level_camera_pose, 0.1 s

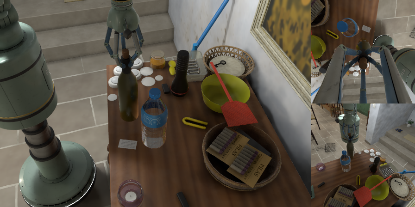R -86 570 720, 0 100 -1, -75 0 67, 22, tips 0 -18 191, 17 -6 191, 10 14 191, -10 13 191, -16 -5 191. Camera 902, 1 73 68, 100 -2 0
R478642430500600499425500567022t500500500i500500500m500500500r500500500l500500500

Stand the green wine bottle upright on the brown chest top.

R487643439500600500425500566042t500536482i451515471m472461473r529460471l546514472
